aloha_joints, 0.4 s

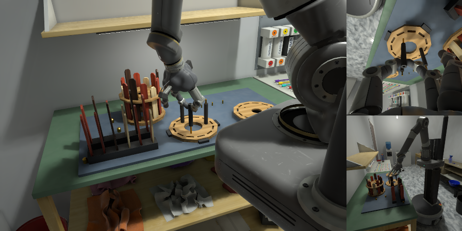R joints -40 29 -36 127 -25 28 3, 514 -44 145, 14 -39 -91, 96 27 4, 10, tips 0 -19 175, 30 94 176, 0 14 178, -30 96 176. Torso joints 782. Base. Camera -137 426 521, 76 -46 -46, -55 -84 -6
[-0.703, 0.508, -0.622, 2.218, -0.437, 0.496, 0.047, 0.07, 0.000, -0.019, 0.175, 0.030, 0.094, 0.176, 0.000, 0.014, 0.178, -0.030, 0.096, 0.176, 0.782, 0.000, 0.000, 0.000]

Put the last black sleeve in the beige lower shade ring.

[-0.675, 0.593, -0.590, 2.221, -0.393, 0.394, 0.093, 0.00, 0.000, -0.008, 0.171, 0.030, 0.094, 0.176, 0.000, -0.002, 0.171, -0.030, 0.095, 0.176, 0.782, 0.000, 0.000, 0.000]
